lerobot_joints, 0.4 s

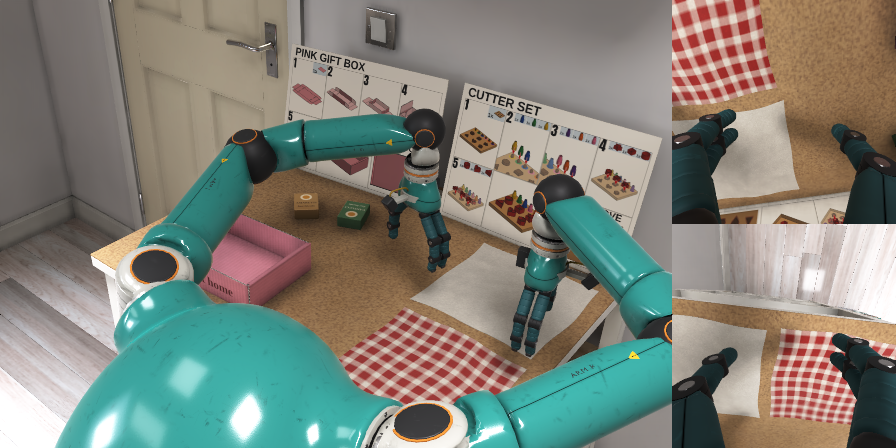R joints 118 61 -68 94 99 -98 -129, 546 -147 108, 0 0 -100, -99 -17 -1, 105, tips 0 -62 146, 12 60 147, -12 60 147. L joints 123 53 -72 79 -81 99 130, 587 122 120, -1 1 -100, 25 97 0, 106, tips 0 63 146, 12 -60 147, -12 -60 147. Torso joints 343. Base. Camera -402 -522 897, 65 55 -53, 65 -76 0
{"right_j1.pos": 118.1, "right_j2.pos": 60.9, "right_j3.pos": -67.8, "right_j4.pos": 93.7, "right_j5.pos": 98.6, "right_j6.pos": -98.3, "right_j7.pos": -129.0, "right_grip.pos": 83, "right_thumb_x.pos": 0.0, "right_thumb_y.pos": -61.7, "right_thumb_z.pos": 145.8, "right_index_x.pos": 11.5, "right_index_y.pos": 60.4, "right_index_z.pos": 146.8, "right_middle_x.pos": -11.5, "right_middle_y.pos": 60.1, "right_middle_z.pos": 146.7, "left_j1.pos": 123.4, "left_j2.pos": 52.7, "left_j3.pos": -72.4, "left_j4.pos": 78.5, "left_j5.pos": -80.9, "left_j6.pos": 99.0, "left_j7.pos": 130.1, "left_grip.pos": 84, "left_thumb_x.pos": 0.0, "left_thumb_y.pos": 62.6, "left_thumb_z.pos": 145.7, "left_index_x.pos": 11.5, "left_index_y.pos": -60.2, "left_index_z.pos": 146.8, "left_middle_x.pos": -11.5, "left_middle_y.pos": -60.2, "left_middle_z.pos": 146.8, "t1.pos": 342.6, "forward.pos": 0.0, "left.pos": 0.0, "turn_left.pos": 0.0}

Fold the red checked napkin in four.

{"right_j1.pos": 117.3, "right_j2.pos": 60.3, "right_j3.pos": -68.1, "right_j4.pos": 95.8, "right_j5.pos": 98.0, "right_j6.pos": -97.2, "right_j7.pos": -123.1, "right_grip.pos": 71, "right_thumb_x.pos": 0.0, "right_thumb_y.pos": -52.4, "right_thumb_z.pos": 145.9, "right_index_x.pos": 11.5, "right_index_y.pos": 52.8, "right_index_z.pos": 146.7, "right_middle_x.pos": -11.5, "right_middle_y.pos": 52.0, "right_middle_z.pos": 146.7, "left_j1.pos": 122.3, "left_j2.pos": 53.1, "left_j3.pos": -71.7, "left_j4.pos": 82.6, "left_j5.pos": -81.3, "left_j6.pos": 98.5, "left_j7.pos": 119.8, "left_grip.pos": 73, "left_thumb_x.pos": 0.0, "left_thumb_y.pos": 56.5, "left_thumb_z.pos": 145.7, "left_index_x.pos": 11.5, "left_index_y.pos": -52.1, "left_index_z.pos": 146.7, "left_middle_x.pos": -11.5, "left_middle_y.pos": -52.1, "left_middle_z.pos": 146.7, "t1.pos": 342.6, "forward.pos": 0.0, "left.pos": 0.1, "turn_left.pos": 0.0}
